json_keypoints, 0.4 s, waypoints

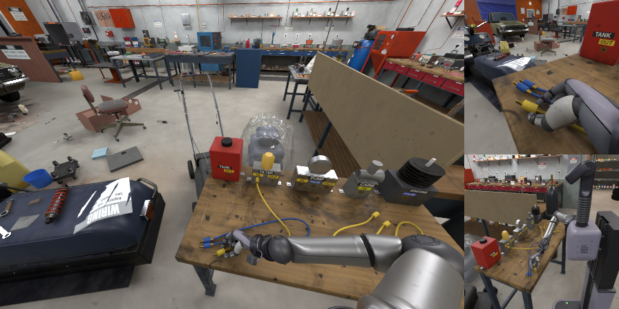R 336 -40 13, -14 73 -67, 98 17 -2, 9, tips 13 24 104, 13 54 105, 6 37 57, -8 35 51. Base. Camera 134 -21 614, 75 -17 -64, -22 -98 0
{"arm": {"points": [352.9, -127.4, 93.6, 322.1, -42.4, 13.5, 350.3, -37.4, 13.0], "thumb": [12.7, 24.3, 104.0], "index": [13.0, 54.4, 104.9], "middle": [5.8, 36.8, 57.4], "ring": [-8.4, 34.5, 50.7]}, "base": [0.0, 0.0, 0.000]}

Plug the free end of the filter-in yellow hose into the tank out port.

{"arm": {"points": [352.8, -127.4, 93.6, 320.6, -42.6, 13.5, 351.5, -37.1, 13.0], "thumb": [12.7, 22.3, 104.7], "index": [12.9, 56.4, 105.6], "middle": [5.1, 36.7, 61.2], "ring": [-8.4, 34.0, 55.2]}}
